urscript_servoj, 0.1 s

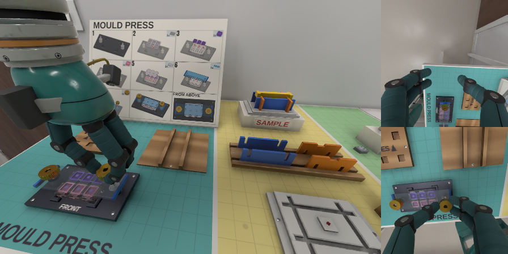R joints 90 19 -79 94 83 -84 -155, 359 81 71, 0 0 -100, -38 -92 0, 16, tips 0 -17 145, 12 16 146, -12 17 146. L joints 62 77 -49 99 -92 93 15, 451 367 139, 0 0 -100, 94 -35 0, 50, tips 0 34 146, 12 -33 146, -12 -32 146. Torso joints 486. Base. Head -12 34. Camera 195 -18 241, 81 -17 -57, -20 -98 0
servoj([1.5717, 0.3275, -1.3744, 1.6362, 1.4504, -1.4728, -2.6973]) # right
rq_move(222) # right
set_thumb([0.000, -0.017, 0.145]) # right
set_index([0.012, 0.016, 0.146]) # right
set_middle([-0.012, 0.017, 0.146]) # right
servoj([1.0768, 1.3383, -0.8485, 1.7313, -1.5998, 1.6163, 0.2684]) # left
rq_move(154) # left
set_thumb([0.000, 0.034, 0.146]) # left
set_index([0.012, -0.033, 0.146]) # left
set_middle([-0.012, -0.032, 0.146]) # left
set_torso([0.486])
set_base([0.000, 0.000, 0.0000])
set_head([-0.2017, 0.6012])

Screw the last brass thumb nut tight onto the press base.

servoj([1.5701, 0.3273, -1.3779, 1.6340, 1.4488, -1.4690, -2.7468]) # right
rq_move(252) # right
set_thumb([0.000, -0.007, 0.141]) # right
set_index([0.012, 0.008, 0.143]) # right
set_middle([-0.012, 0.007, 0.143]) # right
set_thumb([0.000, 0.035, 0.146]) # left
set_middle([-0.012, -0.033, 0.146]) # left
set_base([0.000, 0.000, -0.0002])
